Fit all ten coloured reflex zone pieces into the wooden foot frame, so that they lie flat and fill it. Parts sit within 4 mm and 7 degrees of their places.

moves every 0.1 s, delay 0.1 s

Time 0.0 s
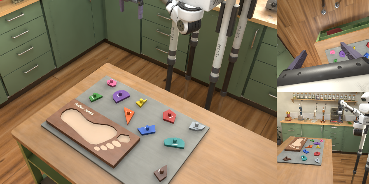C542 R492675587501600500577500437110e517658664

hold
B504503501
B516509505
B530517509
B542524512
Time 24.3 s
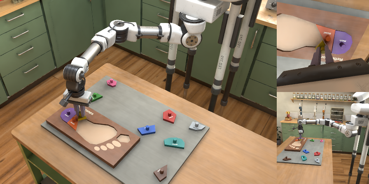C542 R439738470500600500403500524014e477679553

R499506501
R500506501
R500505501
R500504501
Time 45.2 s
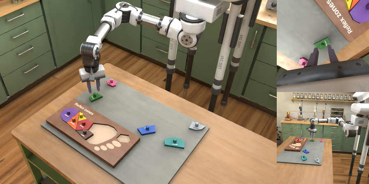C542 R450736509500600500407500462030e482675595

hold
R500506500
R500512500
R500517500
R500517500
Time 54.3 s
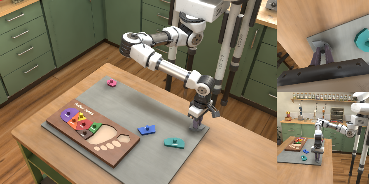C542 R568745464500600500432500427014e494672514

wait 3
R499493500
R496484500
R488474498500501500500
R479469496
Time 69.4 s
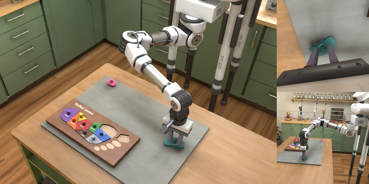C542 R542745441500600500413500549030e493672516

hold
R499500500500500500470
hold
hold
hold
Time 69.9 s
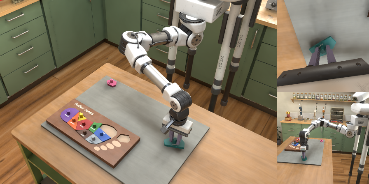C542 R542745441500600500413500549014e493672516

hold
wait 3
R498492500
R494484501499501500500
R483474503499504499500
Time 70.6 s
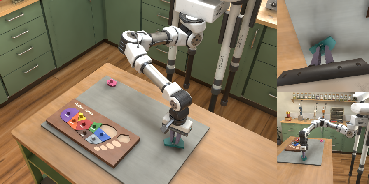C542 R542743441500600500413500549014e493671516

R470470506500507499500
R455472509501511500500
R445479511501513500500
R435488512500516500500
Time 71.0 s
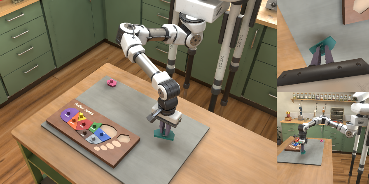C542 R525732444500600500421501561014e488665527

R430495512500517500500
R428500513500517500500e487505529
R428501513500517500500e489507525
R432501513500516501500
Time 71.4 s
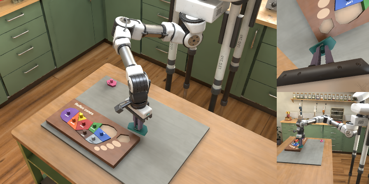C542 R496730449501600499438501578014e483667540

R438502512500515501500
R449508510500512501500
R461515507500510500500
R476518504500506500500
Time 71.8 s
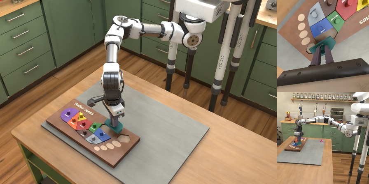C542 R475734453500600499453501588014e481669544

R488515502
R497509500
hold
hold
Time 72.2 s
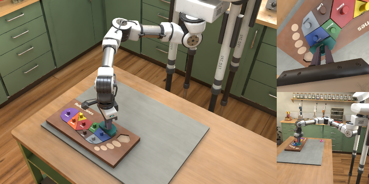C542 R472738454500600499455501589014e480671544

hold
R500500500
R500501500500501500500
R499504500
R500505500
R500506500
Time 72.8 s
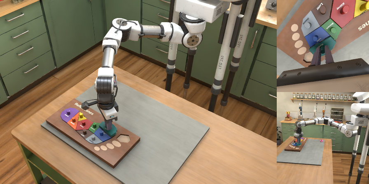C542 R471738454500600499455501590014e480672544

R500506500
R500506500
R500505500
R500503500
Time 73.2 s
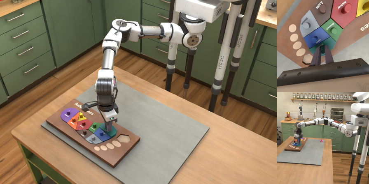C542 R471741454500600499455501589014e480673544

R500502500
hold
hold
R500500500500500500516
hold
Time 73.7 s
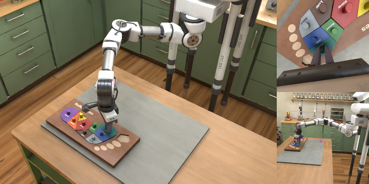C542 R471742454500600499455500589014e480673544

R500499500
R500498500
R500494500
R500489501
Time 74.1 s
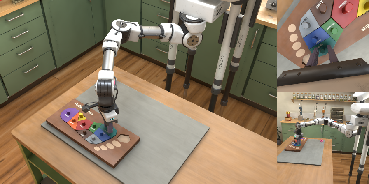C542 R471741454500600499455500589030e480673544

R500484502
R500482506
R500487516501500500500
R499494528
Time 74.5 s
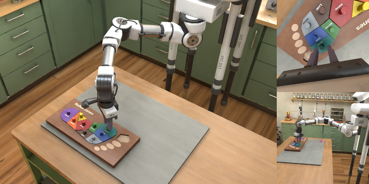C542 R471735455500600499455500589030e480669547

R498498541
R497499552
R497500562500500500500
R497501569
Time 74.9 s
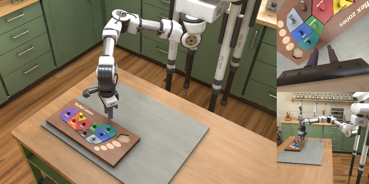C542 R471734473500600500455500590030e479666567

R497500573
R497500575
R497500574
R497501572
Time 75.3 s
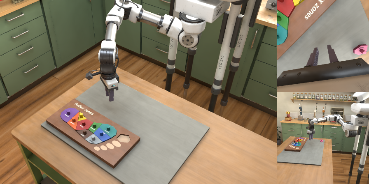C542 R470734503499600499455500589030e485664596

R497501567501500500500e527502559
R498500560
R498502548
R498504537
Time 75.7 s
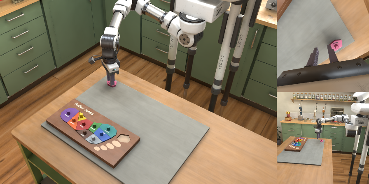C542 R469734529499600500455500590030e496664617

R499505522
R500505511
R500504503
R499502501
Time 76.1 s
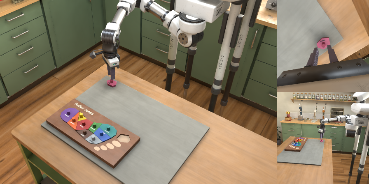C542 R468736537500600500455500589030e499665622

hold
hold
R500506500
R500512500
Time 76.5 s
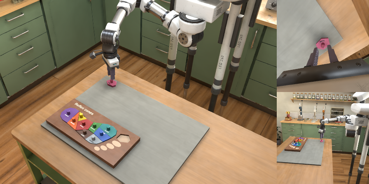C542 R468736537500600500455500590030e499665622

R500517501
R499517501
R500515500
R500510500
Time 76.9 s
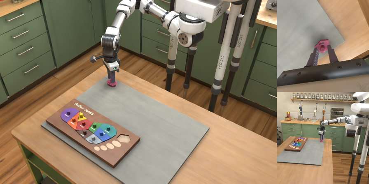C542 R468744537500600500455500589030e498669622

R500505500
hold
hold
R500500500500500500470
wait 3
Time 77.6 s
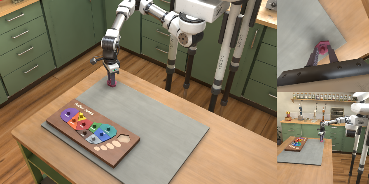C542 R468745537500600500455500590030e498669621

hold
hold
hold
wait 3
R500493498
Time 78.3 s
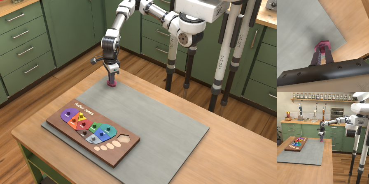C542 R468745537500600500455500590014e498669621

R501484495500499500500
R503474486500498500500
R506469475500497500500
R509472461500495500500
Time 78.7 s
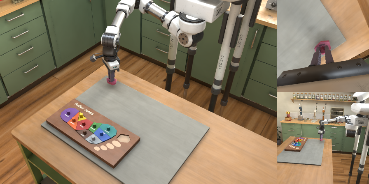C542 R469736532500600500453500588014e496665618

R511479450500493499500
R513489440500492499500
R514496434500492500500
R516500429500491500500
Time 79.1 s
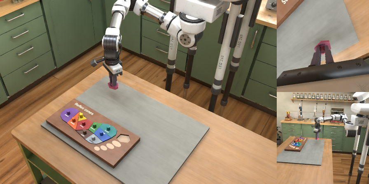C542 R474730509500600501444500583014e486662598

R516500426499491500500
R517500424499491500500
R517500425499490500500e490509427
R516500427499490500500
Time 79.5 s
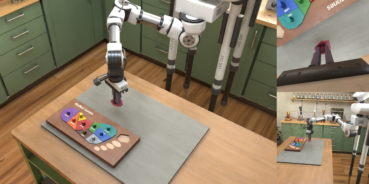C542 R480730482500600501435500576014e480663576

R514500431499491500500
R513500438499493501500
R512502445499493501500
R509509456499494501500
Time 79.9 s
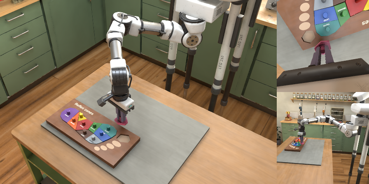C542 R487730453500600500426500567014e482667543

R506516466500496500500
R502518480500498500500
R500515490
R499509498
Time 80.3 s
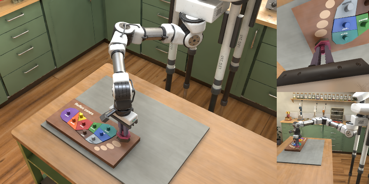C542 R488737443500600501423500564014e484671533

R500504500
hold
hold
hold
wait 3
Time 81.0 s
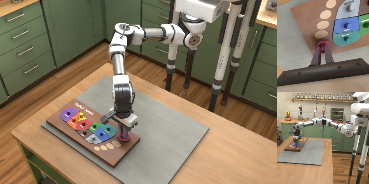C542 R488738443500600500423500564014e484672533

R500499501
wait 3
R500501499
R500503500500499500500
R500505500
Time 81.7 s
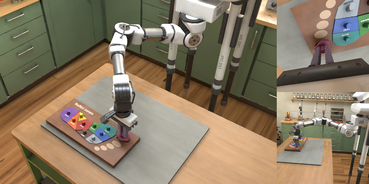C542 R488738443500600500423500564014e484672533

R499506500
R499506500
R500506500
R500505500
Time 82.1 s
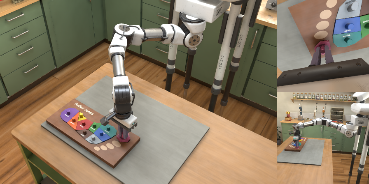C542 R488740443500600500422500563014e484673533

R500504500
R500503500
hold
hold
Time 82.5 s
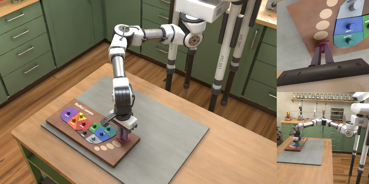C542 R488742443500600500422500563014e483673533

hold
R500499500500500500516
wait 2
R500498500
R500492500
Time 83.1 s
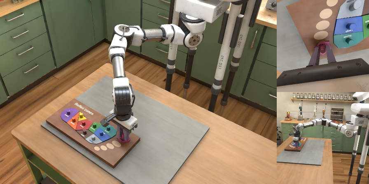C542 R488741443500600500422500563030e483673533

R500483500
R500470500
R500460501
R500454501
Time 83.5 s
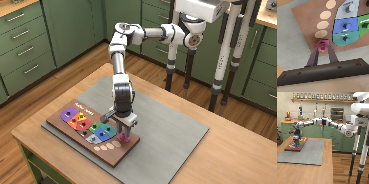C542 R488733443500600500423500563030e484668534

R501455500
R501464500
R501475500
R499487500
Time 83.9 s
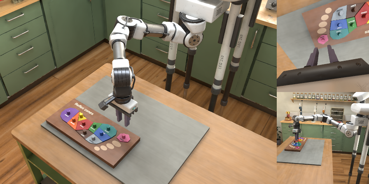C542 R488716443500600500422500563030e487661534

hold
hold
hold
hold
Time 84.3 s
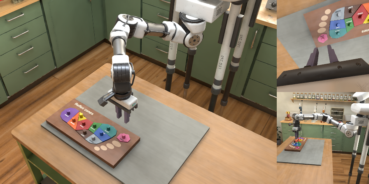C542 R488714443500600500423500563030e487660534

hold
hold
hold
hold
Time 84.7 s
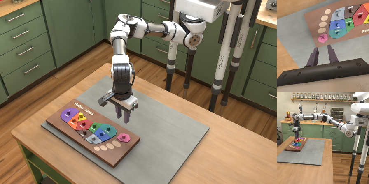C542 R488714443500600500423500563030e487660534

hold
hold
hold
hold
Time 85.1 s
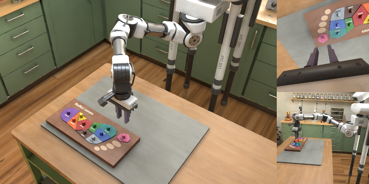C542 R488714443500600500423500563030e487660534

done
